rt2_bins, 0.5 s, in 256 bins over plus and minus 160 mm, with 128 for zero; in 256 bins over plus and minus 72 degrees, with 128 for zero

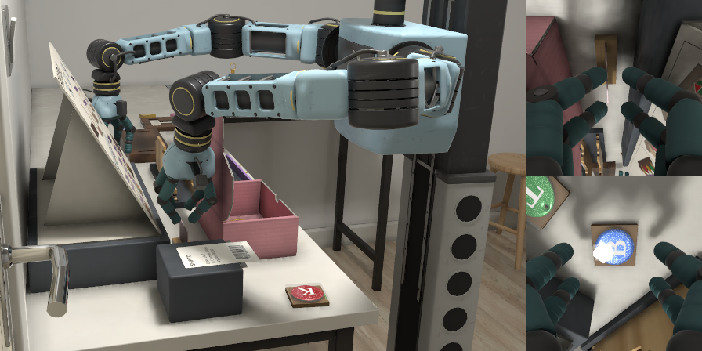R 592 -301 71, 0 0 -100, -69 -72 0, 69, tips 19 -43 131, 19 42 131, -19 43 131, -19 -43 131. L 475 172 92, 8 -29 -95, 99 8 5, 12, tips 19 14 131, 19 -14 131, -19 -14 131, -19 15 131. Base. Camera 602 1274 508, -22 -93 -30, -97 23 3

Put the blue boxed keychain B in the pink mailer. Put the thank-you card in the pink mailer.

0 128 128 85 129 128 129 95 128 128 128 128 128 128 128 128 128 128 128 128 127 122 101 128 128 128 227 128 128 128 128 128 128 128 128 128 128 128 128 128 128 128
